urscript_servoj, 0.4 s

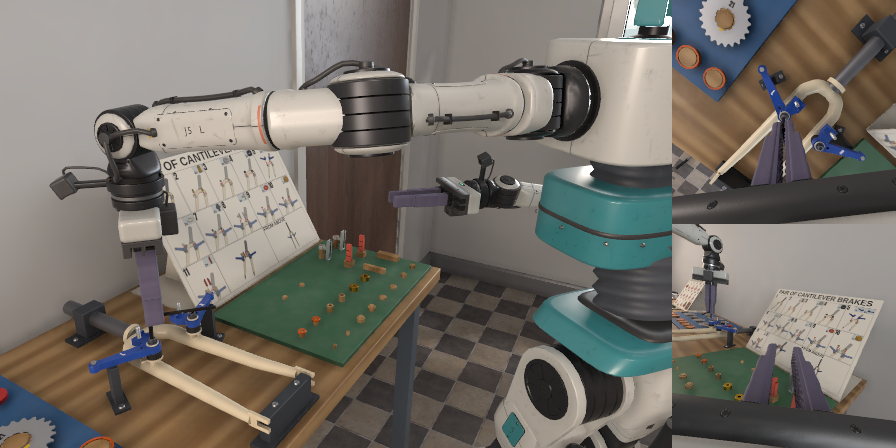R joints 31 6 -66 88 104 -19 -73, 379 269 159, 12 99 0, 99 -12 1, 22. L joints 81 113 -93 62 98 -82 38, 116 780 127, 0 0 -100, 100 0 0, 4. Torso joints 384. Base. Camera -550 754 513, 87 -32 -37, -34 -94 1
servoj([0.5347, 0.1068, -1.1532, 1.5436, 1.8090, -0.3250, -1.2681]) # right
rq_move(211) # right
servoj([1.4143, 1.9773, -1.6154, 1.0888, 1.7118, -1.4307, 0.6687]) # left
rq_move(246) # left
set_torso([0.384])
set_base([0.000, 0.000, 0.0000])

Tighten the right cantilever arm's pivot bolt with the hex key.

servoj([1.3939, 1.9803, -1.5834, 1.1256, 1.7079, -1.4417, 0.9008]) # left
rq_move(255) # left
set_base([0.000, 0.000, -0.0001])
